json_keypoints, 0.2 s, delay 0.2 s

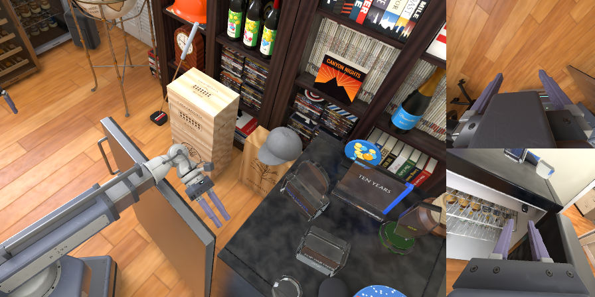R 165 -692 802, -75 -53 -39, -65 68 34, 31. L 793 170 657, 0 0 -100, 0 -100 0, 80. Camera -228 -603 1697, 59 -11 -80, -10 -99 6
{"right": {"points": [255.6, -628.5, 849.2, 181.8, -709.2, 793.7, 148.7, -674.8, 810.9]}, "left": {"points": [792.7, 169.5, 777.5, 792.7, 119.6, 657.4, 792.6, 219.6, 657.5]}}

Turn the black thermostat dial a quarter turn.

{"right": {"points": [213.3, -655.2, 841.7, 140.4, -729.2, 776.5, 106.7, -698.3, 798.9]}, "left": {"points": [792.5, 169.5, 777.7, 792.5, 119.6, 657.7, 792.5, 219.6, 657.8]}}
